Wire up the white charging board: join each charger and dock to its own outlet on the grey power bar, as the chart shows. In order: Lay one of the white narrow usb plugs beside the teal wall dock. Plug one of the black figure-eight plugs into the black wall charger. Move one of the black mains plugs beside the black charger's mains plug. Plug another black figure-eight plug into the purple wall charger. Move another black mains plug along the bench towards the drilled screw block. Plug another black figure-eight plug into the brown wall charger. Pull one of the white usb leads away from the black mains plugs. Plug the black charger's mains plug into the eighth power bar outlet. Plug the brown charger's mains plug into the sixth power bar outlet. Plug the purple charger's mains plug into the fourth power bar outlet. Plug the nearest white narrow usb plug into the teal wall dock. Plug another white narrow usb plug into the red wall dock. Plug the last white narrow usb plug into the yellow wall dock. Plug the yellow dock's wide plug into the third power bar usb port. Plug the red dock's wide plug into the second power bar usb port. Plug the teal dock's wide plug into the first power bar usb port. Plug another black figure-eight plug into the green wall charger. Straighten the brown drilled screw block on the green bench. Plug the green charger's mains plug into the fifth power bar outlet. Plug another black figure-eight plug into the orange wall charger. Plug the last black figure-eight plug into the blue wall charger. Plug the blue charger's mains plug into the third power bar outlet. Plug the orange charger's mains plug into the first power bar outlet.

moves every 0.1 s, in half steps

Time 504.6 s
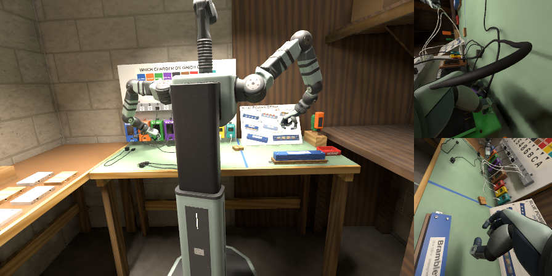C515 R613573534500600500427500568014t514521590i514558591m505537562r491533555e608465499 L405601618503581559400500506007t513470604i520450605m505451605r492466555e396505565

L501494508t500496500i499504500m500505500
L502494512t500496500i499504500m500505500
L502494518t500498500i500504500m500503500
L505494522t500500499i500504500m499500499
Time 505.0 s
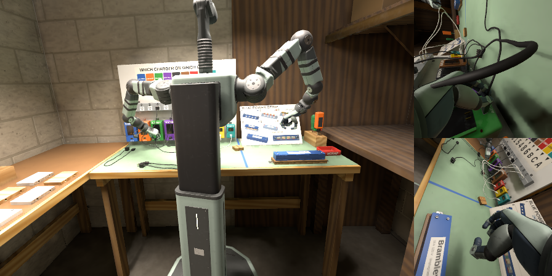C515 R613573533500600500427500568014t514521590i514558591m505537562r491533555e608465499 L406600619503582558400500506003t513468605i520454605m507451606r492466555e396505565

L502494527i500504500
L497496528t499501500i500505500
L496496527i500506499m499501500
L502494525i499506498m499500500
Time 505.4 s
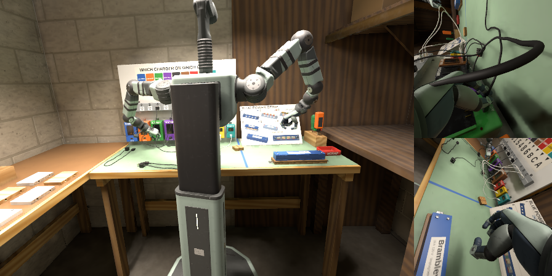C515 R613573533500600500427500568014t514521590i514558591m505537562r491533555e608465499 L405600620503582557400500506003t512469605i521457606m506451604r492466555e396506565

L503494522t502485494i497509496m498507497r500500499
Lt504469484i494515493m498514494r500500497
L500496521t507460473i493519489m497519490
Lt506462474
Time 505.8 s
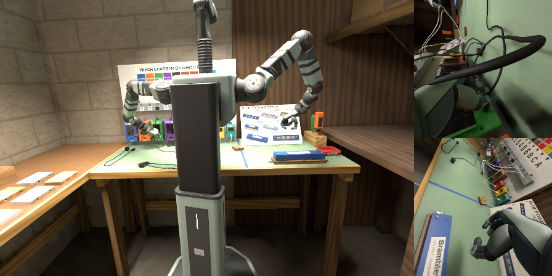C515 R613573533500600500427500568014t514521590i514558591m505537562r491533555e608465499 L405600620503582557400500506000t513465603i519463604m507453603r492466553e396506566

Lr500500498
L502494520t506464475r500500498
Lr500500498
L502496514t505468479i495514492m497515493
L503498503t502486493i499500499m498505498r500500502
L504498499t500510500i502483502m499492501r500500504
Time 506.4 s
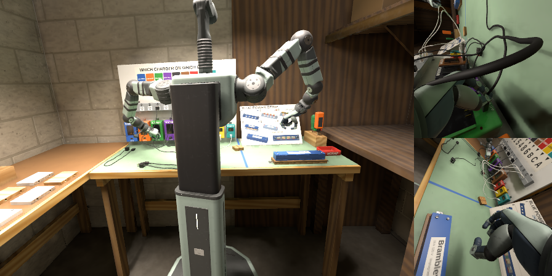C515 R613573533500600500427500568014t514521590i514558591m505537562r491533555e608465499 L405600620503581558400500506000t512465603i519462604m506452603r492466551e396506565

L504498499t500518501i503476502m500486502r500500505
L504490494t500521501i501477500m500483502
L503476484t500514501i499488499m500484503
L495468470t500505500m499494501
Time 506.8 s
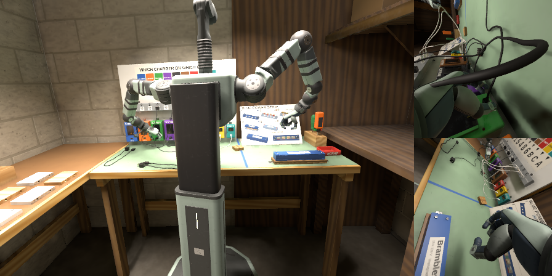C515 R613573534500600500427500568014t514521590i514558591m505537562r491533555e608465499 L406599619503581559400500506034t512484604i521438605m506437605r492466556e397504566

L481462462i499500500m499500500
L467466464m499503500
L453474473
L456484483
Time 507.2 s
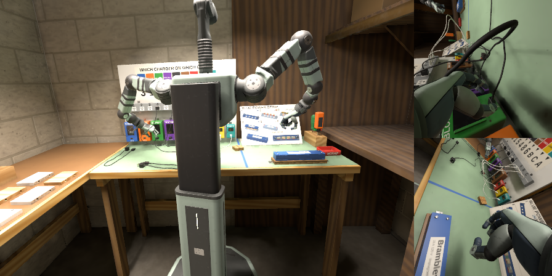C515 R613573534500600500427500568014t514521590i514558591m505537562r491533555e608465499 L399592613503581559400500505034t513484604i520438605m505437605r492466556e395499563

L478494490
L494498496
hold
hold
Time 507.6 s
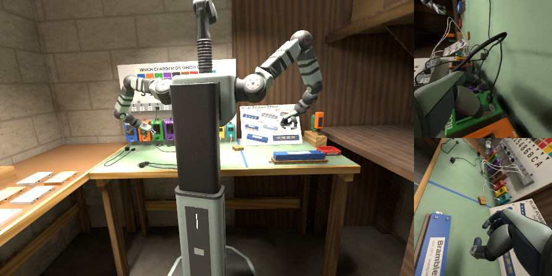C515 R613573534500600500427500568014t514521590i514558591m505537562r491533555e608465499 L396591612503581559400500505034t513484604i520438605m505438605r492466556e394499561

Rt500500501i500501502m500500501
Rt501495507i499507509m500501510r500499504
Rt500484513i501519513m499509527r500501521
Rt501475512i502525510m498532539r498523542
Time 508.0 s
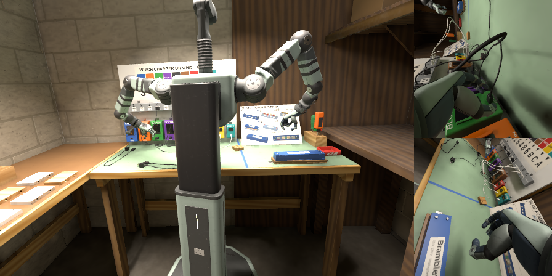C515 R613573534500600500427500568024t515516597i513566600m505537573r491532562e608465499 L396591612503581559400500505034t513484604i520438605m505438605r492466556e394499561

Rt499474506i503521504m498550532r498552542
Rt498483501i503511501m499539517r498552526
Ri502505499m500523502r500533506
Rm500511499r500515498
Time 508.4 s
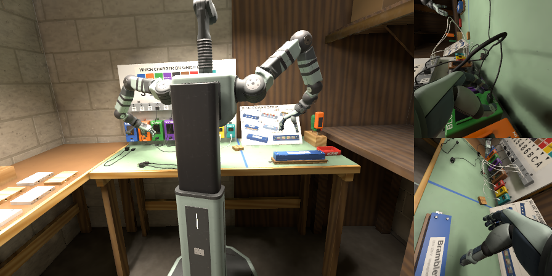C515 R613573534500600500427500568081t513490603i517588605m503583606r489583604e608465499 L396591612503581559400500505034t513484604i520438605m505438605r492466556e394499561

Rt500499500r500507498
Rm500504500r500505499
R482500510500504500500t500503501i501500500m500497500r500498500
R451502531500512500500t500505501i500499500m500497500
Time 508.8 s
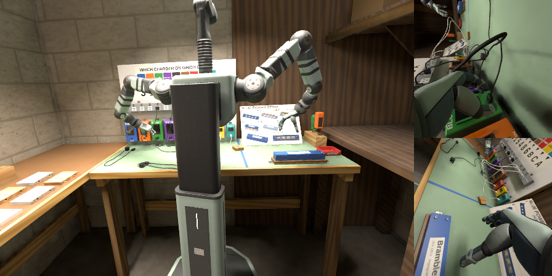C515 R612573535500600500428500569081t513490603i517585605m503589605r489589602e607465499 L396591612503581559400500505034t513484604i520438605m505438605r492466556e394499561

R423502548500520500500t500517504i500493502m500494501
R409504557500522500500t500501500i500502499m500499500
R406506560500524500500
R406508560500524500500
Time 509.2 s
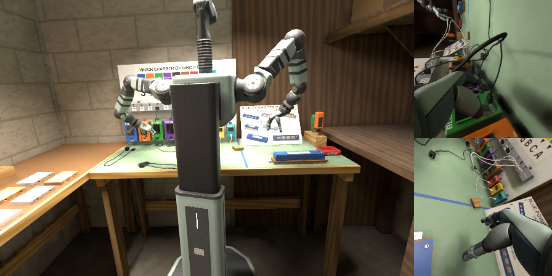C515 R594574546500600499439501579075t513496605i517581607m503585605r489586602e602462506 L396592612503581559400500505034t513484604i520438605m505438605r492466556e394499562

R408508559503524501500
R408512561503522501500
R410518561500522500500
R411522563500524500500
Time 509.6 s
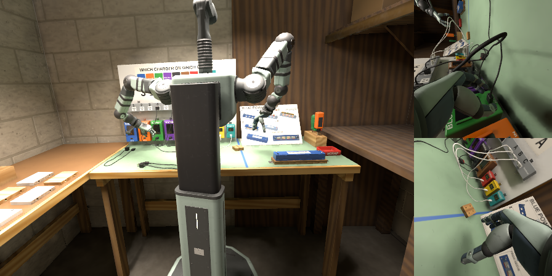C515 R575577559500600499453501588078t513493604i517582606m503586605r489586602e595463520 L396591612503581559400500505034t513484604i520438605m505438605r492466556e394499562

R413530562502524499500
R417540563503522501500
R425552560501520502500
R435564559501518502500
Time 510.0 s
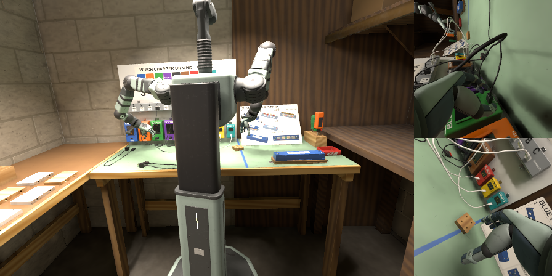C515 R558585573500600499467501595078t513493604i517582606m503586605r489586602e579470538 L396592612503581559400500505034t513484604i520438605m505438605r492466556e394499562

R449568550502514499500
R466564538502508499500
R482548523
R496524508
